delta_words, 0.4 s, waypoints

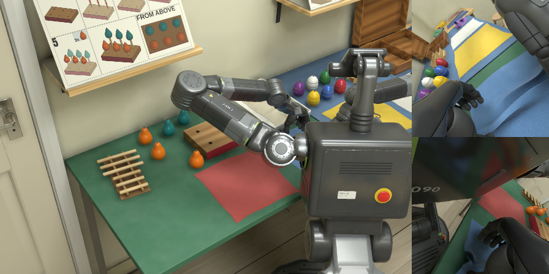R 416 1045 1202, 0 100 0, -85 0 -53, 56, tips 15 11 124, 21 82 125, 4 82 125, -13 83 122, -27 85 110. L 324 1044 1348, 1 100 0, -84 1 -54, 55, tips 15 -12 124, 21 -82 125, 4 -82 125, -12 -83 122, -28 -85 109. Base. Camera 1083, 0 62 78, 100 0 0

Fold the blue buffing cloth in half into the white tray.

R left 1 up 5 ccw 1 open 1t500500500i500500500m500500500r500500500l500500500 L left 1 up 4 near 1 tipaway 0 open 1t500500500i500500500m500500500r500500500l500500500 B500500500
